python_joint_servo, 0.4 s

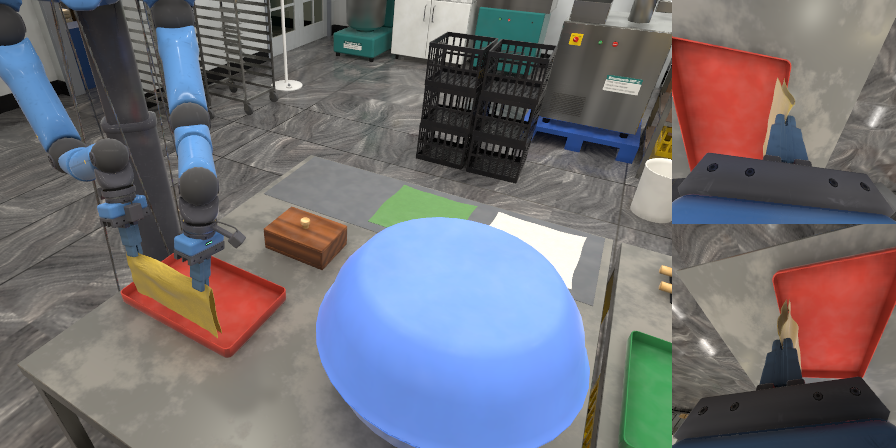R joints -31 30 86 -8 -100 -16, 592 52 174, 30 2 -95, -67 72 -20, 2. L joints 1 54 42 9 -89 -138, 746 195 172, 14 -15 -98, 67 -72 20, 2. Torso joints 770. Base. Camera 1526 265 846, -78 23 -58, 28 96 1
right.servo_j([-0.534, 0.528, 1.502, -0.139, -1.749, -0.281])
right.gripper.move(0.002)
left.servo_j([0.018, 0.946, 0.736, 0.150, -1.546, -2.404])
left.gripper.move(0.002)
torso.move(0.770)
base.move(0.000, 0.000, 0.000)

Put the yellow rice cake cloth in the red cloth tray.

right.servo_j([-0.577, 0.488, 1.444, -0.174, -1.648, -0.242])
right.gripper.move(0.000)
left.servo_j([0.050, 0.885, 0.739, 0.176, -1.476, -2.447])
left.gripper.move(0.001)
base.move(0.000, 0.000, 0.001)
